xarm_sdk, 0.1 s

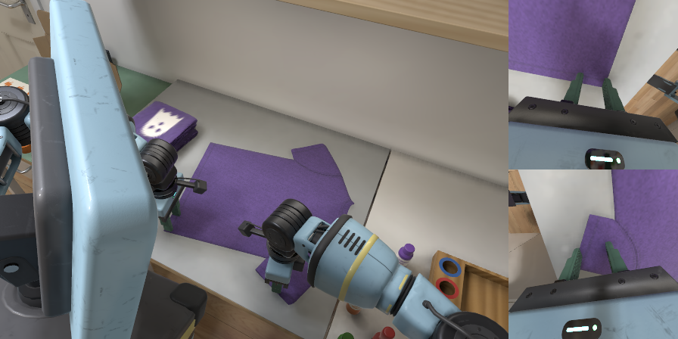R 390 -228 19, 0 0 -100, 99 13 0, 44. L 425 68 23, 0 0 -100, -99 -12 0, 36. Base. Camera 55 -296 743, 62 25 -74, 39 -92 2
right.set_servo_cartesian([390.4, -228.3, 19.0, -179.9, 0.0, 97.5])
right.set_gripper_position(344)
left.set_servo_cartesian([425.0, 67.7, 22.8, -180.0, -0.2, -83.0])
left.set_gripper_position(278)
base.move(0.0, 0.0, 0.0)

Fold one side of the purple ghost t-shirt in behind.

right.set_servo_cartesian([390.3, -228.3, 14.0, -180.0, 0.0, 97.5])
left.set_servo_cartesian([424.9, 67.7, 17.0, -180.0, -0.2, -83.0])
